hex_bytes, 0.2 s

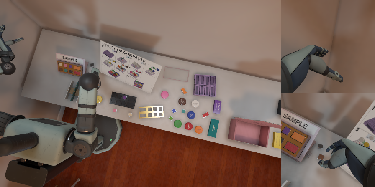R -359 1156 291, -46 88 10, 26 3 97, 23, tips 12 15 105, 13 64 106, 5 37 62, -9 34 55. L -705 843 440, 40 31 86, 77 40 -51, 81, tips 13 10 103, 18 -89 104, 3 -89 105, -11 -90 102. Base. Camera 1239, -1 99 12, 100 1 0

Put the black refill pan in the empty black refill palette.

8D78A48798B07F5677B5080080080080080C800800800800800800800800800800800800800000800800800800800800800800800800800800800800800
